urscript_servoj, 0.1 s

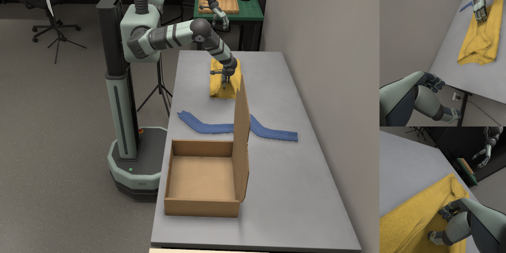R joints 117 18 26 98 -7 -24 -90, 472 -62 794, -1 0 -100, 2 100 0, 41, tips 13 12 105, 18 66 105, 3 66 105, -11 66 102. L joints 162 37 -29 105 -17 -27 -65, 456 411 927, -1 0 -100, -86 51 1, 60, tips 13 -3 105, 17 -76 105, 4 -75 106, -11 -76 102. Torso joints 651. Base. Camera 338 -1561 1702, -3 78 -63, 100 3 0
servoj([2.0408, 0.3205, 0.4536, 1.7093, -0.1146, -0.4181, -1.5629]) # right
rq_move(126) # right
set_thumb([0.013, 0.012, 0.105]) # right
set_index([0.018, 0.066, 0.105]) # right
set_middle([0.003, 0.066, 0.105]) # right
set_ring([-0.011, 0.066, 0.102]) # right
servoj([2.8314, 0.6410, -0.5101, 1.8404, -0.2886, -0.4762, -1.1333]) # left
rq_move(65) # left
set_thumb([0.013, -0.003, 0.105]) # left
set_index([0.017, -0.076, 0.105]) # left
set_middle([0.004, -0.075, 0.106]) # left
set_ring([-0.011, -0.076, 0.102]) # left
set_torso([0.651])
set_base([0.000, 0.000, 0.0000])

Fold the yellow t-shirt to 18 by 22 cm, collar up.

servoj([2.0353, 0.3113, 0.4595, 1.7057, -0.1124, -0.4136, -1.5560]) # right
rq_move(125) # right
set_thumb([0.013, 0.013, 0.105]) # right
set_ring([-0.011, 0.065, 0.102]) # right
servoj([2.8304, 0.6414, -0.5091, 1.8386, -0.2884, -0.4773, -1.1325]) # left
set_index([0.017, -0.075, 0.105]) # left
set_ring([-0.010, -0.076, 0.102]) # left
set_base([0.000, 0.000, 0.0001])
